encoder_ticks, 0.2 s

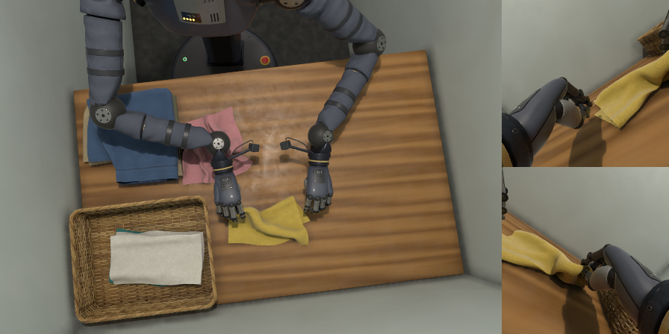R joints 64 9 -95 85 -16 -66 97, 636 97 53, 64 15 -76, 74 15 65, 0, tips 17 54 118, 26 63 126, 3 62 127, -13 53 121, -27 55 109. L joints 13 51 -28 107 -12 -31 69, 616 310 54, 65 -5 -76, -76 -2 -65, 0, tips 14 -44 120, 22 -55 127, 4 -54 124, -13 -50 122, -27 -53 109. Torso joints 641. Base. Camera 604 134 1169, -10 0 -100, -2 100 0
2779,2152,967,3020,1862,1298,3156,0,17,54,118,26,63,126,3,62,127,-13,53,121,-27,55,109,2192,2633,1734,3265,1909,1692,2834,0,14,-44,120,22,-55,127,4,-54,124,-13,-50,122,-27,-53,109,641,0,0,2048

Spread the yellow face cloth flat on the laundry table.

2781,2153,970,3023,1866,1297,3152,1,21,78,101,19,35,114,5,46,119,-13,53,121,-27,55,109,2196,2646,1731,3266,1929,1698,2835,3,14,-34,122,22,-59,128,4,-57,125,-13,-57,122,-27,-59,109,641,0,0,2048
